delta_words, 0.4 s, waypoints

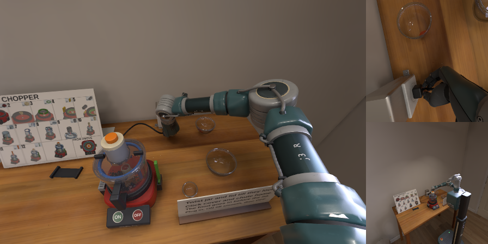R -88 493 531, -50 57 65, 56 79 -26, 2, tips 13 42 122, 22 59 125, 6 58 125, -10 41 64, -21 39 58. Base. Camera 556, 0 66 75, 100 0 0

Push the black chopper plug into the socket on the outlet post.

R right 1 down 3 near 3 tipaway 1 open 5t501494502i501501500m501499500r500500499l500500500 B501500500
